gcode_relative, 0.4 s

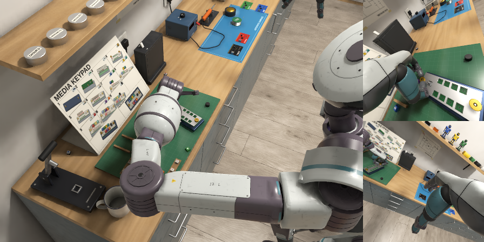R 327 -561 405, 0 0 -100, 100 -9 0, 119, tips 21 -14 152, 30 130 154, 6 130 155. L 711 -163 41, -1 0 -100, -59 81 0, 6, tips 24 -39 133, 27 -77 136, 9 -54 89. Camera 262 696 1097, 27 -58 -77, -90 -43 1

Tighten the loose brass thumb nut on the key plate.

T2 G91 G1 X0.0 Y0.0 Z0.0 A0.0 B0.0 C0.0 S1.9
T2 M100 (thumb) 0.1 -4.0 1.1
T2 M100 (index) 1.2 5.0 0.1
T2 M100 (middle) 0.0 0.1 1.8
